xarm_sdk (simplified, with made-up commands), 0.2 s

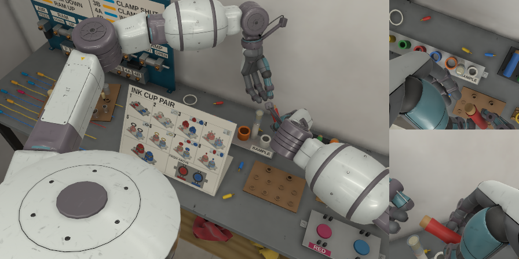R 741 -92 237, 30 49 -82, 87 -50 2, 20, tips 22 38 153, 34 79 154, 9 77 155. L 774 -8 298, -40 -71 -58, -25 -52 81, 31, tips 22 -33 153, 34 -84 155, 9 -84 155. Base. Camera 40 -209 1059, 51 33 -80, 55 -84 1
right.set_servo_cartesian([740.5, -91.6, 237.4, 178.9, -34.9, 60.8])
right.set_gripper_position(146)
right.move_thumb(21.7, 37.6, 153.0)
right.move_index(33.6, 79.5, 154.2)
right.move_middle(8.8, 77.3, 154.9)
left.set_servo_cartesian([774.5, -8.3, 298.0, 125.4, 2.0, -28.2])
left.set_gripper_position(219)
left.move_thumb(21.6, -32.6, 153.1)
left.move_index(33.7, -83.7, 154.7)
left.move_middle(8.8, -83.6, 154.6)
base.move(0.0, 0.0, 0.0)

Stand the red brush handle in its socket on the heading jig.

right.set_servo_cartesian([740.4, -90.0, 237.5, 179.2, -35.2, 60.8])
right.set_gripper_position(39)
right.move_thumb(21.7, 46.2, 151.1)
right.move_index(32.7, 76.1, 153.4)
right.move_middle(9.2, 72.2, 153.2)
left.set_servo_cartesian([775.2, -8.3, 298.4, 125.4, 2.0, -28.2])
left.move_thumb(21.8, -32.5, 153.1)
left.move_index(33.8, -83.9, 154.8)
left.move_middle(8.8, -83.3, 154.3)
base.move(0.0, 0.1, 0.0)
